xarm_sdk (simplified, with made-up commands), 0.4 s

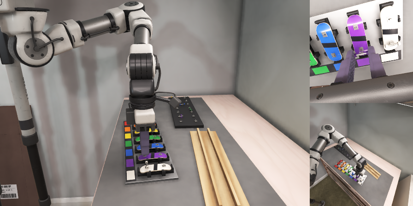R 549 -184 59, 0 -1 -100, 0 -100 1, 24. Base. Camera 500 -749 375, 13 94 -31, 99 -15 -2
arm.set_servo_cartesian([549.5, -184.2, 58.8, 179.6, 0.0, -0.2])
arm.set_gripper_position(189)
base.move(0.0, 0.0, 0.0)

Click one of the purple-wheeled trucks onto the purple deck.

arm.set_servo_cartesian([550.6, -184.2, 54.6, 179.7, 0.0, -0.7])
arm.set_gripper_position(4)
base.move(-0.1, -0.3, 0.0)
